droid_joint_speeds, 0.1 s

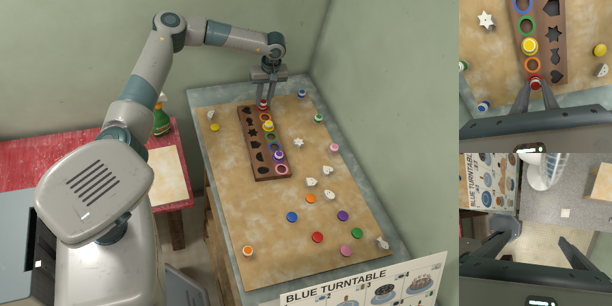R joints 14 134 11 97 138 -106 13, 344 -494 1341, 0 0 -100, 0 -100 0, 128. L joints 112 68 -120 86 -81 81 -79, 584 570 930, 0 0 -100, -100 7 0, 29. Torso joints 667. Base. Camera 167 -302 1888, 19 56 -81, 97 -24 6

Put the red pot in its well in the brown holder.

[0.00, 0.00, 0.00, 0.00, 0.00, 0.00, 0.00, 0.00, -0.04, -0.01, 0.00, 0.00, -0.01, -0.04, 0.01, 0.81, 0.000, 0.000, 0.000, 0.00]
